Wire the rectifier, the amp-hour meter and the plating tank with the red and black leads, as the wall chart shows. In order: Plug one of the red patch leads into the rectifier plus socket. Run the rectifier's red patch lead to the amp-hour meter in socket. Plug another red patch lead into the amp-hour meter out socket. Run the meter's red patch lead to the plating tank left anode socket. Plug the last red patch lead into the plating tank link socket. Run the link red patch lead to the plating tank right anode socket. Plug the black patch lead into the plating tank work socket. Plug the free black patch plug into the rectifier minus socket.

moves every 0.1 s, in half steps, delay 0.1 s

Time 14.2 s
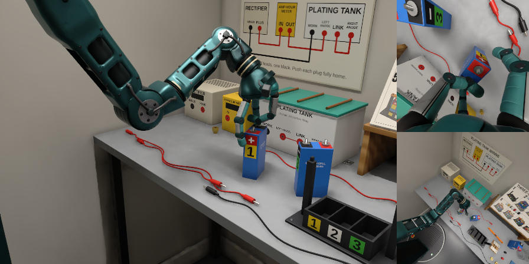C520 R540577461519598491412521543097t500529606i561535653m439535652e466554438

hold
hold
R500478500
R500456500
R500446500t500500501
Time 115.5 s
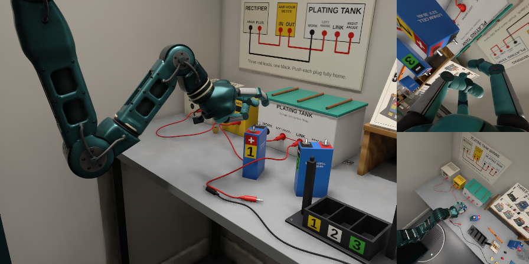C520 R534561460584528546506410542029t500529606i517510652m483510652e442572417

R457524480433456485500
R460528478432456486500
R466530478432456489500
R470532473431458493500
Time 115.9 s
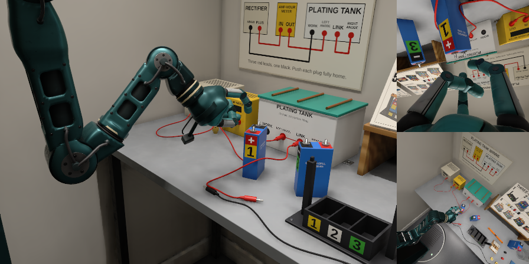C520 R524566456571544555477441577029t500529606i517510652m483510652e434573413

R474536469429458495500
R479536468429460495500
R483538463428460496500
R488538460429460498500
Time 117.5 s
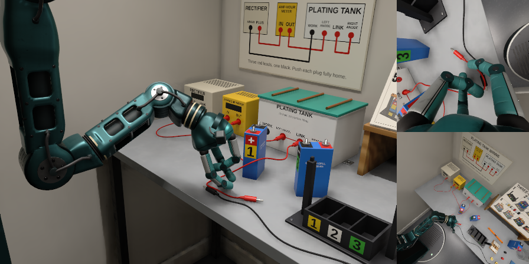C520 R519594431545588487415547522029t500529606i517510652m483510652e425572408

R513514496501504499500
R524528493501506499500
R528534491
R524530493500502500500
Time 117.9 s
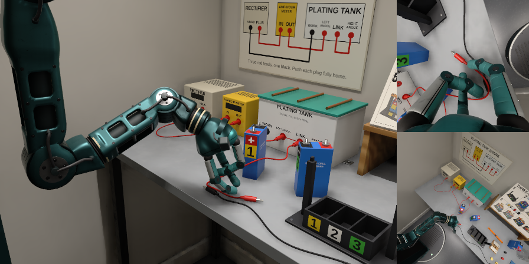C520 R523599430545588487415547525029t500529606i517510652m483510652e427573409

R514524494
R504518499
R500512500
hold
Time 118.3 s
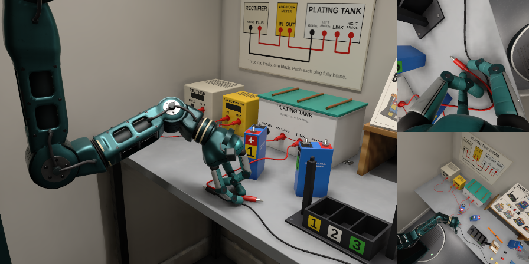C520 R524602429545588486416547525029t500529606i517510652m483510652e427573409

hold
Ri491495501m509495501
Ri483490491m506497500
Ri482490490m519489489
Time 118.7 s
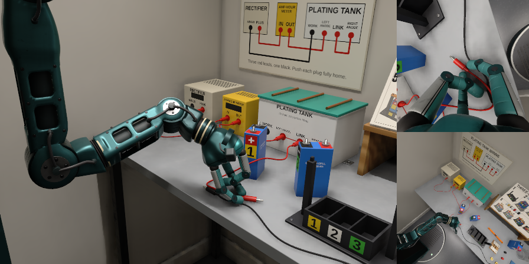C520 R524603429545588486416547525019t500529606i510506651m488507653e427573409

Ri485492490m517490488
Ri482490486
Rm513493492
Rt500500499m511494493
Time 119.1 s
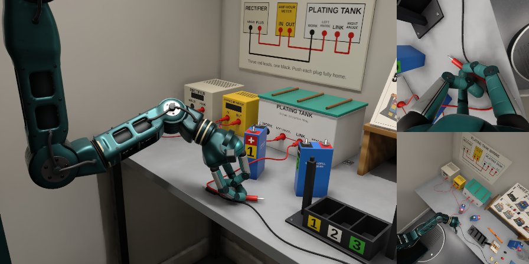C520 R524603429545588486416547525013t500529606i507504649m493504649e427573409

hold
hold
R500490500
R500478500
R500458500
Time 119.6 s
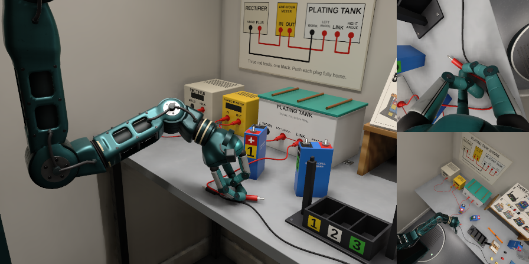C520 R524602429545588486416547525014t500529605i507504649m492504649e427573409

R500446500
R500462500
R500486500
hold
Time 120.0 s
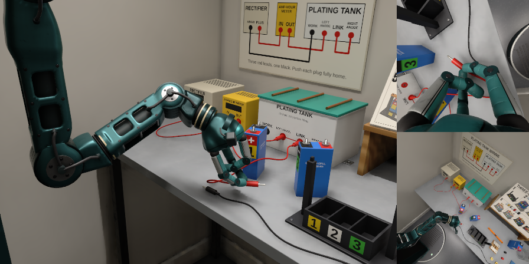C520 R524594429545588487416547525013t500529605i507504649m492504649e429573410

hold
Rt500500499i490494494m510494495
Ri483490487m518490487
Rm518490486
Rt500500501
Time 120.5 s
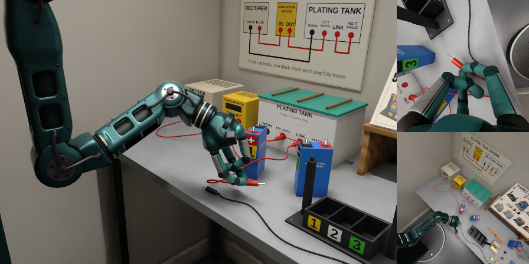C520 R524593429545588486416547525013t500529604i507504649m493504649e429573411

hold
Rt500501502
Rm517490487
hold
hold
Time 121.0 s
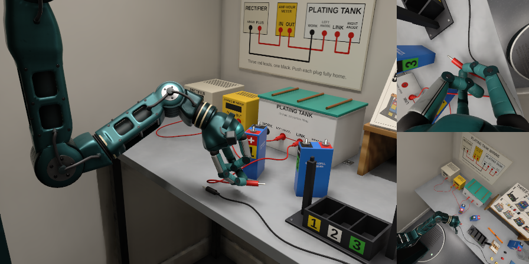C520 R524593429545588486416547525014t500530606i507504649m493504649e429573411

hold
R503476506497498494500
R507454510494496489500
R517438514489496475500
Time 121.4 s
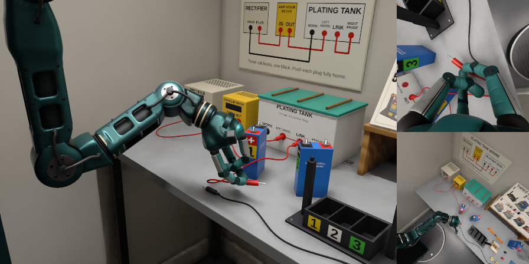C520 R525592430546587486416549525014t500530606i507504649m493504649e430573411

R528434517484494462500
R535436518484492456500
R540440517486490455500
R543440517486486455500
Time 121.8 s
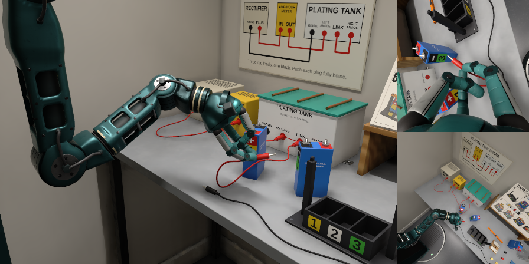C520 R531578433567572481430569516014t500530606i507504649m493504649e430573411

R544440521487482456500
R544442529488478458500
R547444538488472460500
R548448545487466468500
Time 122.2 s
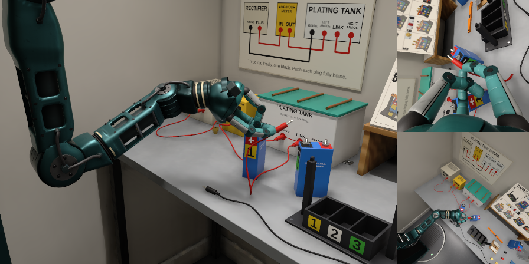C520 R540564438588545485454589501014t500530606i507504649m493504649e430573411

R548454551487462473500
R548466556487458482500
R548476559487454490500
R546490556486452500500
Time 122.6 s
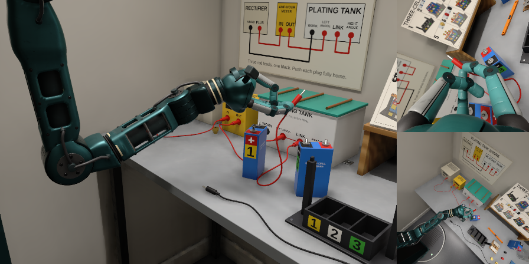C520 R552554451596526510476595480014t500530606i507504649m493504649e437572414

R543506554486454511500
R537520545485460521500
R534538534483468531500
R528550525483474537500
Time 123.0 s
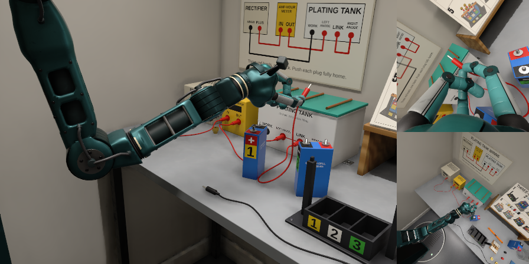C520 R560555461588535533477591465014t500530606i507504649m493504649e446571416

R526560517482480541500
R520570508482486544500
R517578500480494545500
R514584494480500545500
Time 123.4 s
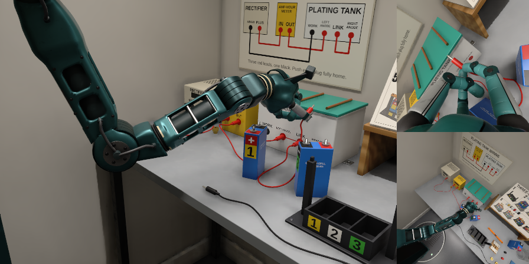C520 R565569465568562539459576449014t500530606i507504649m493504649e458568418

R514584494480502543500
R513572499483504534500
R514556503487504524500
R513534507493502513500
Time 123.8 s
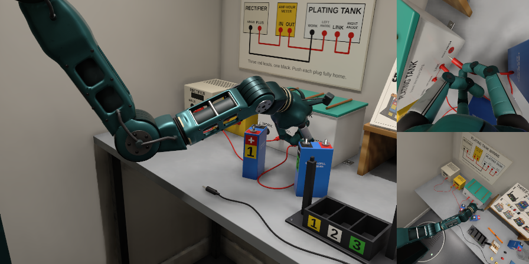C520 R568588464544586527438551440014t500530606i507504649m493504649e470562422

R510516507
R504506504499500501500
hold
hold
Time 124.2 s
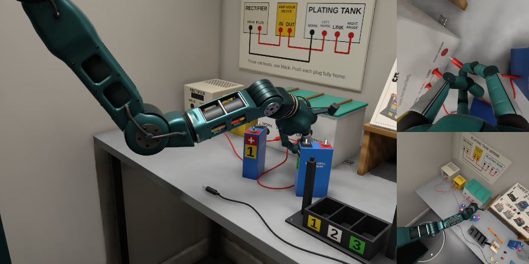C520 R569592465541588525436547439014t500530606i507504649m493504649e472561423

hold
R504502504
R509506508
R510504510
R509502508
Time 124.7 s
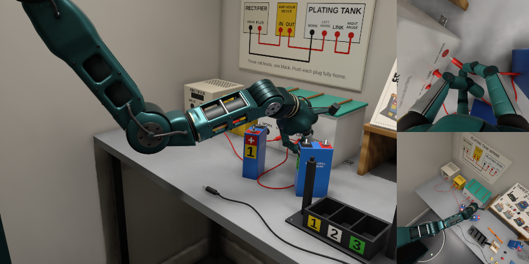C520 R570592466541588525436547439014t500530606i507504649m493504649e473560423

R507498507
R506498506
hold
hold
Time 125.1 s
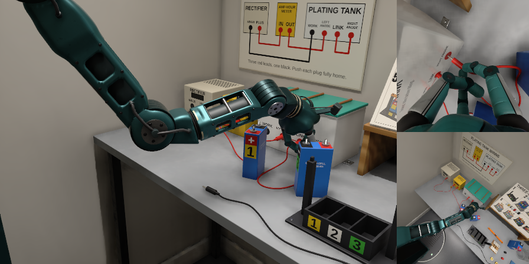C520 R572593468540588525436547439014t500530606i507504649m493504649e474559424

R501500501
hold
hold
R500496500
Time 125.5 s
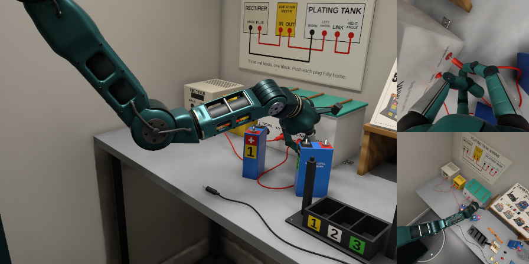C520 R572593468540588525436547439014t500530606i507504649m493504649e475559424

R501492501
R504492504
R507496507
R509498508
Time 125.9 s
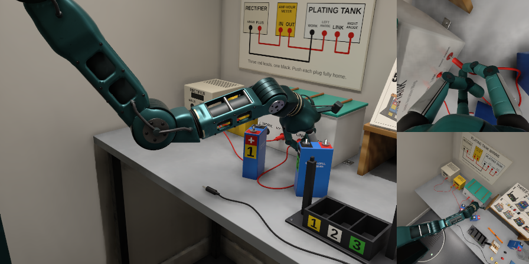C520 R572592468540588524435546439014t500530606i507504649m493504649e475559425

R510498510
R511500511
R511500508
R513496510
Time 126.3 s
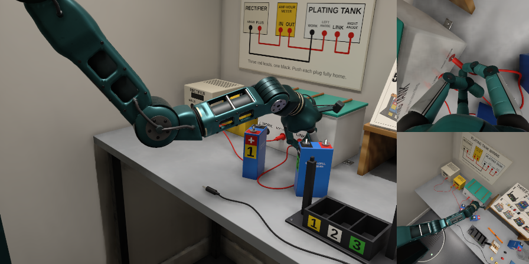C520 R574592469540588524435546439014t500530606i507504649m493504649e476558425

R511494511
R513494513
R513494513
R514496511
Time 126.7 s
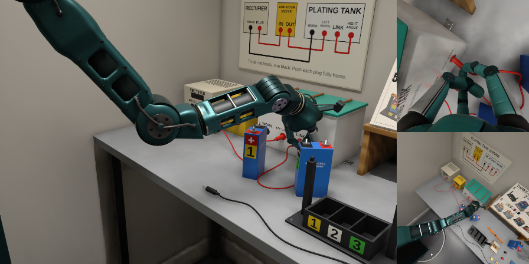C520 R574592470540589524435546439014t500530606i507504649m493504649e478557426

R511498508
R511500508
R511502508
R510500510
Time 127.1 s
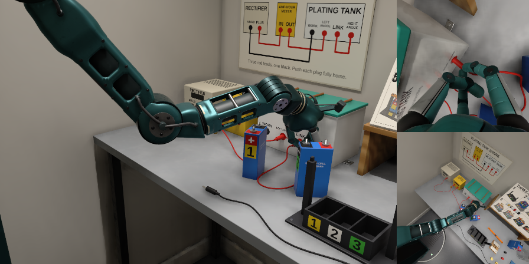C520 R575592470540589524435546439014t500530606i507504649m493504649e478556426

R510498510
hold
hold
R506498506
R500498500
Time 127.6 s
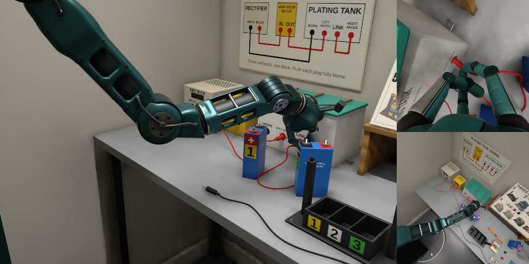C520 R575592470540589524435546439014t500530606i507504649m493504649e478556426

R496498496
R491500494501500499500
R491500494
hold
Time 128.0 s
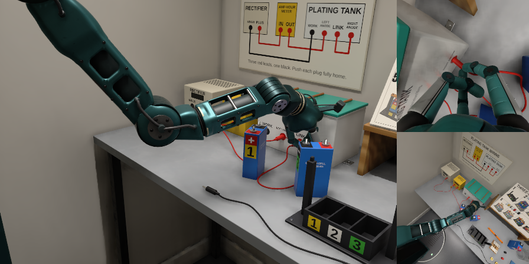C520 R574592470541588525436547439014t500530606i507504649m493504649e476558425

hold
Rt500499498i500500498m499501498
Rt500499499i509505499m491505499
Rm491505499
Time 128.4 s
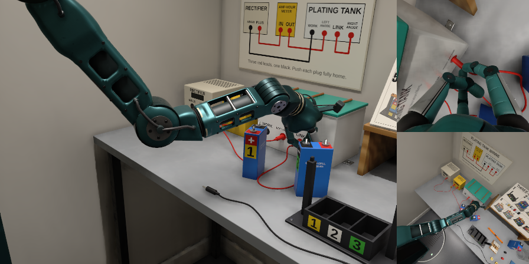C520 R574592470541588525436547440015t500529605i507504649m492504649e476558425

Ri510506499m490506500
Rt500500501i508505503m492504503
Ri504502504m497502504
Ri500500504m500500504
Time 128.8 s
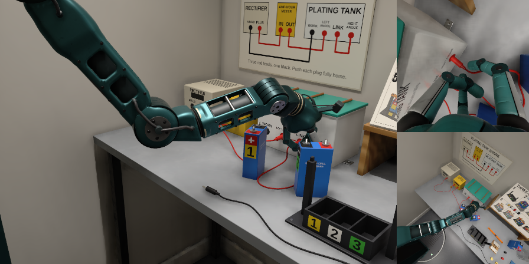C520 R573592469541588525436547440031t500529606i518510649m482511649e476558425

hold
Ri498499501
hold
hold
R501468493516506501500
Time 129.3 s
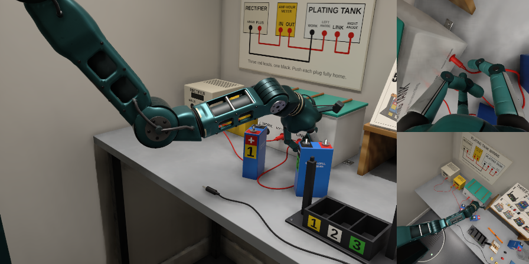C520 R574592469541588525436547440030t500529606i517510652m483510652e476558425

R504436484535512504500
R511422477552516507500
R517424477564520507500
R523428477569522507500
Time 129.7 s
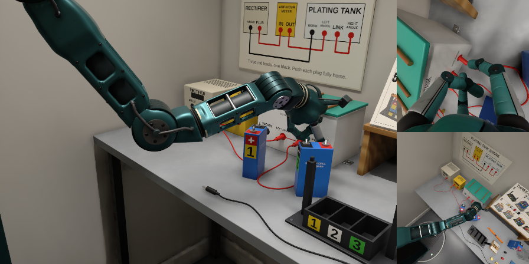C520 R575581467541582541430557456029t500529606i517510652m483510652e476559421

R527434479569522507500
R530440479568524505500
R532444479568526505500
R535448476568528505500
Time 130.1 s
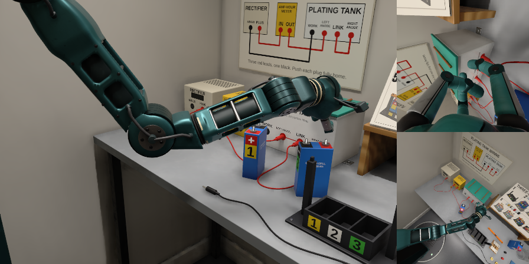C520 R580566463547555569424564500029t500529606i517510652m483510652e476559416

R537452474568530502500
R538460473565532502500
R539464474565534502500
R539466474564536501500
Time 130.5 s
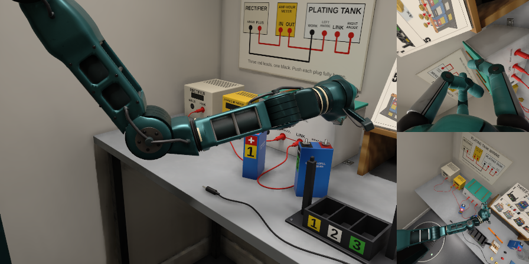C520 R589555458561520576427550546029t500529606i517510652m483510652e475560415

R535468473562538500500
R531468474561538498500
R527468476562540497500
R520468477562540497500
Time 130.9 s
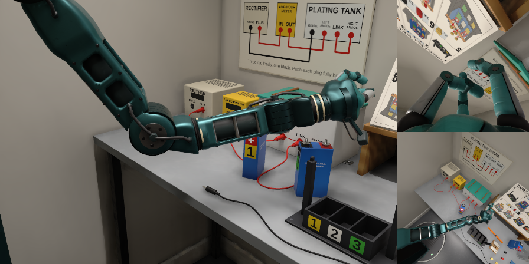C520 R597546451580488559443519580029t500529606i517510652m483510652e476559420

R513464476562538497500
R507464476564538495500
R501466476564536495500
R497472475564534495500
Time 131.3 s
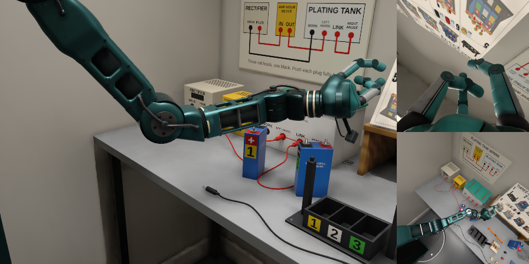C520 R600538445591465524468479592029t500529606i517510652m483510652e479555427

R496478473565534497500
R493488473566532501500
R490496473568530502500
R491504475566528504500
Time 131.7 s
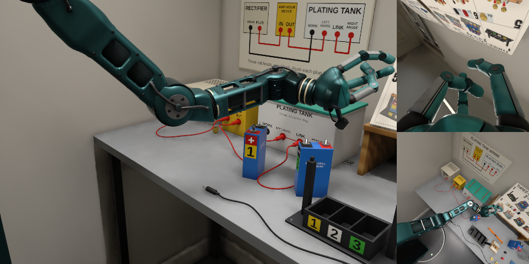C520 R599534438591462483488437577029t500529606i517510652m483510652e484549435

R493512476567526507500
R493520479568526508500
R491526483568526508500
R491532486568524511500
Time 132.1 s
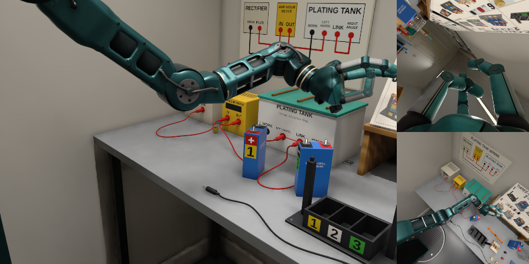C520 R597537432585483451503408538029t500529606i517510652m483510652e490542439

R491536489568522514500
R490538493568522517500
R489540497569520518500
R487538501568520519500
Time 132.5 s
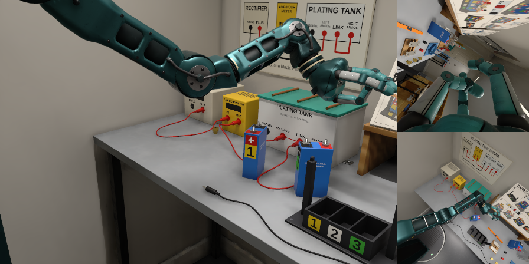C520 R595546430575519437515402488029t500529606i517510652m483510652e495535439

R484536501569518521500
R482534502568518522500
R479530502568518525500
R475524500568516525500
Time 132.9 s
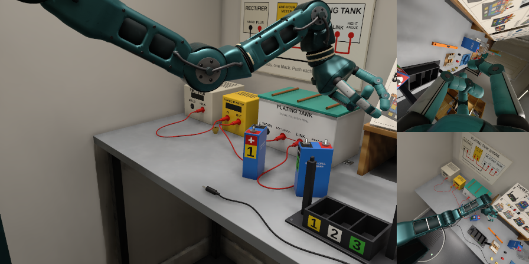C520 R591555430561559447523423440029t500529606i517510652m483510652e501531432

R470520499567516527500
R465514493567516529500
R460506486567514529500
R453500479567514529500
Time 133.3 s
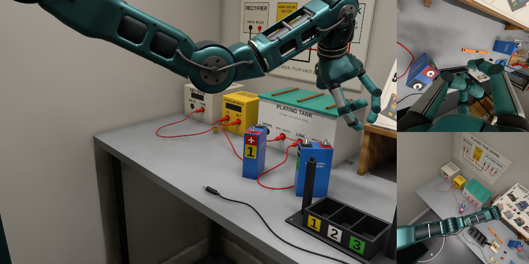C520 R584560431541589477524466409029t500529606i517510652m483510652e504529421

R448496473567514532500
R442492465565514534500
R438490458565512534500
R443490458557510528500
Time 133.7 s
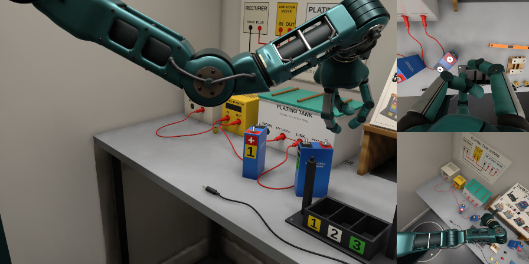C520 R572559427519596519516517403029t500529606i517510652m483510652e503531404

R453494462543508522500
R467498476527506515500
R482500487514502508500
R493500496507500504500
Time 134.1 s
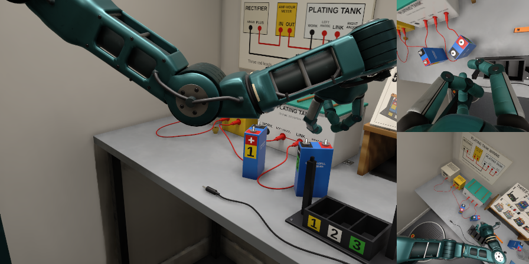C520 R561557420505587550504550413029t500529606i517510652m483510652e498536392

hold
R500500500
hold
B499500501
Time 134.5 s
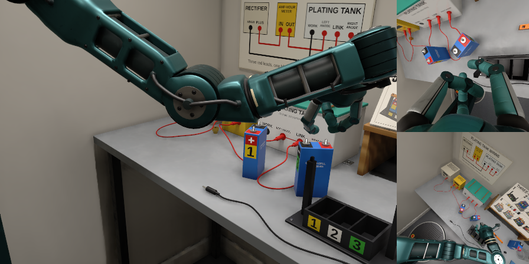C520 R561557420504586551504551414029t500529606i517510652m483510652e498535392

B492500509
B479500525
R497498500 B464499543
B452497557
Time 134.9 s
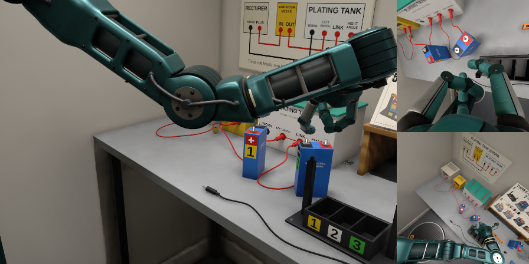C520 R558558422502586551506551414029t500529606i517510652m483510652e496535392

R492494497 B444497566
B441497567
B444497564
R503502501 B451497557
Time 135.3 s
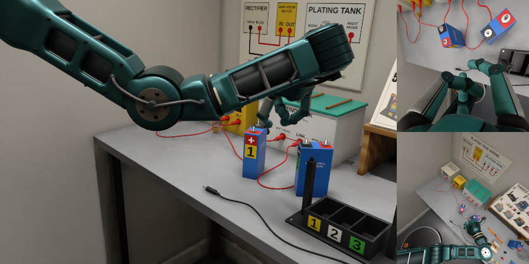C520 R536557430493586551522551417029t500529606i517510652m483510652e481536389

B462498544
R504502503 B477499526
B491499509
R506504504
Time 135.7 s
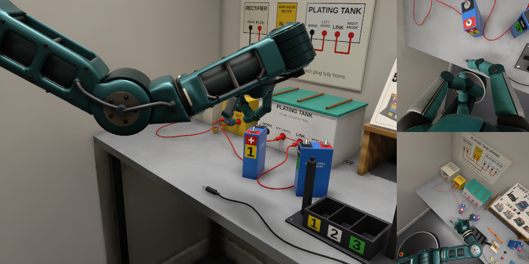C520 R519557432487586550533551421029t500529606i517510652m483510652e471536386

hold
hold
hold
R504524503503506501500 B500500500
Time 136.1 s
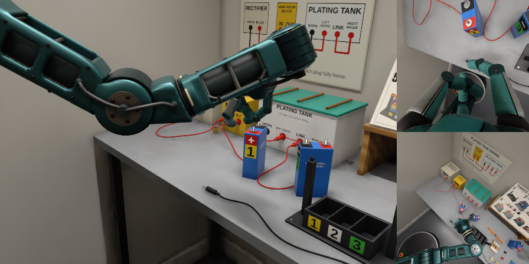C520 R520557433486586550533551421029t500529606i517510652m483510652e471536385

R511556508504510503500
R511586499499500503500
R505600487492486502500
R492606479489480501500
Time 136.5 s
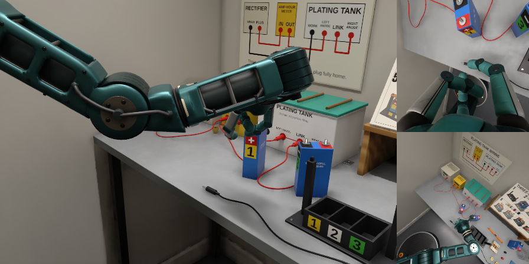C520 R522568433486585551530552420029t500529606i517510652m483510652e470537385

R481602478491480500500
R473584484493480499500
R472562491496482500500
R477538498496486502500
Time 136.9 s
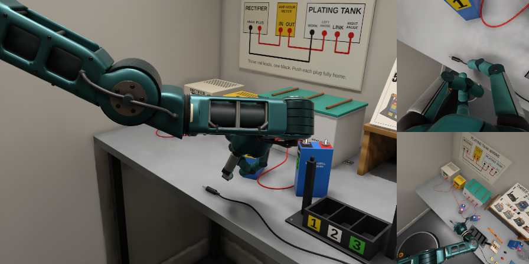C520 R518589429479588543542548423029t500529606i517510652m483510652e473531385

R485520501
hold
hold
hold
